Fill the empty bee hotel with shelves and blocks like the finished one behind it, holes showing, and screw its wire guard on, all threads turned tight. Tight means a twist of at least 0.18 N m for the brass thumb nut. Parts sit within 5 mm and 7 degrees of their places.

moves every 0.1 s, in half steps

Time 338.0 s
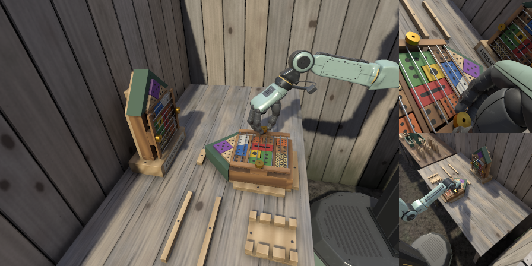C537 R548631427500600500401500483019t518536648i531573650m508574650r487552568e661584421

R498500499502558501500
R498500499502556501500
R500500500500556500500
R500500500500556500500t504513497i499496499
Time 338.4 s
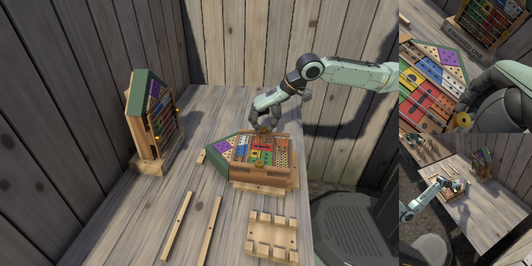C537 R548631427500600500402500521019t518536648i531573650m508574650r487552568e664584419

R498500499502558501500
R498500499500560500500
R498500499500562500500
R498500499501566498500
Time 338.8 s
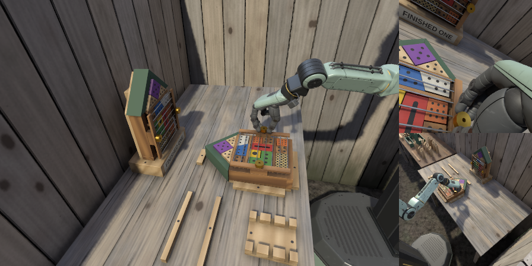C537 R548631427499600500421499561019t519536648i531573650m508574650r487552568e660584417

R498500499501570498500
R498500499500574500500
R498500499498580499500
R498500499500584497500
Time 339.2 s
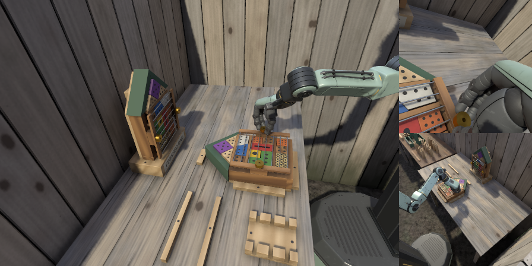C537 R548631427498600500472500596019t519536648i531573650m508574650r487552568e646581413

R498500499500578497500t502508498i499497499m500496498
R498500499500556497500t500502500i500499500m500499500
R500498500500520497500t500499500i500501500m500501500
R500492500500468497500
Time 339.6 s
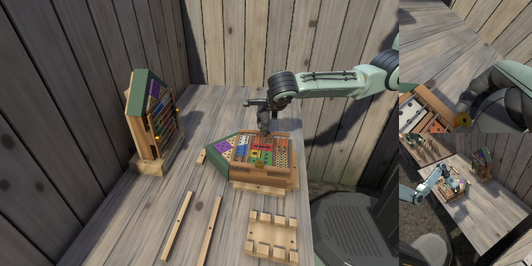C537 R548631427499600501512499599020t519535649i531574650m508576651r487552568e634576411

R500488500500430497500t500499500i500501500
R503490500500418500500t500499500i500502500m500500499
R504496501500416500500t500496500i500504500m500503500
R502500501500420500500t500494500i500507500m500507500r500498504
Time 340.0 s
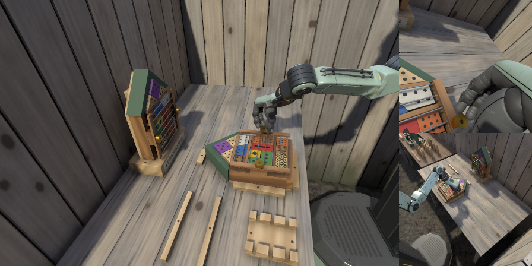C537 R548629427500600500456500590024t519533649i531576650m508577650r487552568e650582414

R500502500500426500500t500496500m500506500r500499506
R500502500500432500500t500499500r500499506
R502502501499434502500r500499507
R502500501499436502500
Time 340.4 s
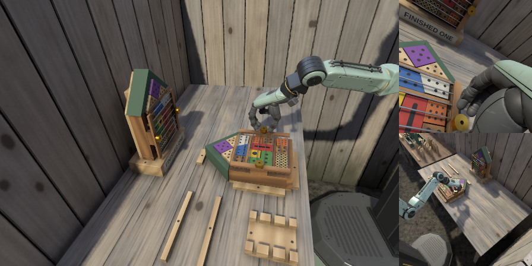C537 R548629427500600500417500555034t519530649i531582650m508583650r487550575e661584417

R502500501500440500500i499500500m500499500r500498505
R500500500500444500500
R500502500499444502500
R500500500499444502500
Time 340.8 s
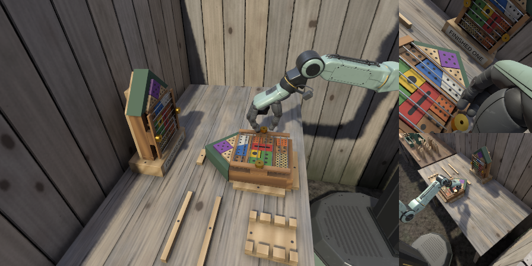C537 R548629427500600501401500514033t519530649i530582650m508582650r487548580e663584419

R502500501500442500500
R499500502500442500500
R499500502500440500500
R500500500498438499500
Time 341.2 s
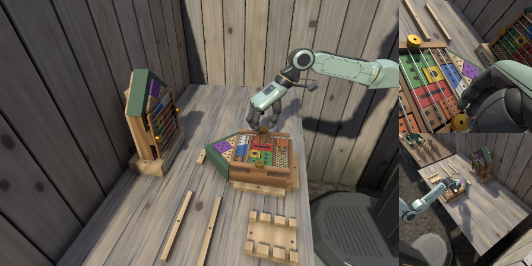C537 R548629427499600501403499475033t519530649i530582650m508582650r487548580e659583422

R500500500500432497500
R500500500501428498500
R500500500500424500500
R499500502500420497500
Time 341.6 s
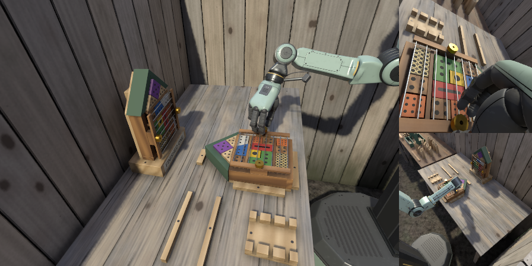C537 R548629427499600501434500425033t519530649i530582650m508582650r487548580e646580427

R499502502500416497500t500503500i500497500m500497500
R500506500501412498500t500506500i500494500m500495500
R500510500501418498500t500505500m500495500
R500506500500450497500t500505500i500494500m500495500
